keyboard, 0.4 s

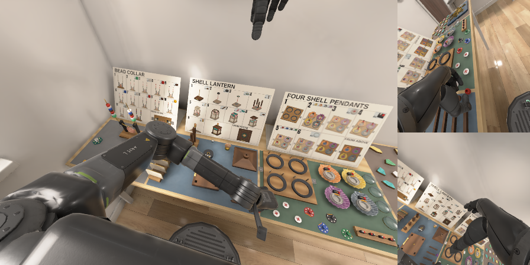R 114 78 348, 0 100 0, 25 0 97, 96, tips 15 -12 123, 21 106 124, 4 106 125, -13 107 122, -28 104 102. L 238 633 141, -1 100 0, -99 -1 -13, 13, tips 17 -27 107, 17 -67 107, 6 -44 74, -10 -40 66, -22 -39 60. Base. Head 15 49. Camera 657, 0 76 65, 100 0 0

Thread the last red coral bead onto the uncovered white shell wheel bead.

L> d1 f20 w2
